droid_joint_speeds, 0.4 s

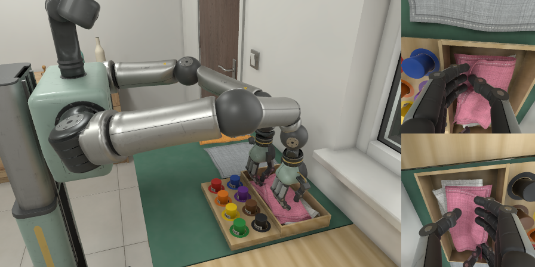R joints 107 25 -124 78 -64 17 -37, 646 -211 72, 8 0 -100, -100 0 -8, 24, tips 0 -22 145, 23 20 147, 0 20 147, -23 20 147. L joints 97 -11 -119 48 -72 27 -29, 619 -47 47, -2 -1 -100, 100 -1 -2, 1, tips 0 10 145, 23 -6 146, 0 -9 147, -23 -7 146. Torso joints 677. Base. Camera 175 -890 721, 23 86 -46, 96 -27 -2

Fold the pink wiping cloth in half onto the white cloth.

[0.00, 0.00, 0.00, 0.00, 0.00, 0.00, 0.00, 0.81, 0.000, 0.000, 0.000, 0.000, 0.000, 0.000, 0.000, 0.000, 0.000, 0.000, 0.000, 0.000, 0.03, 0.04, 0.04, 0.10, -0.04, -0.01, 0.03, 0.95, 0.000, 0.010, 0.000, 0.000, -0.010, 0.000, 0.000, -0.013, 0.000, 0.000, -0.010, 0.000, 0.000, 0.000, 0.000, 0.000]
